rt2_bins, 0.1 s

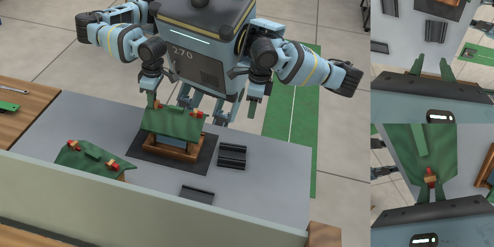R 435 22 178, 0 0 -100, 97 26 0, 13. L 349 353 242, -1 1 -100, -97 -26 1, 40. Base. Camera 1330 632 1022, -67 -35 -65, -51 86 6

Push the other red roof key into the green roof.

0 128 129 128 128 128 128 255 128 128 128 128 128 128 162 128 128 128
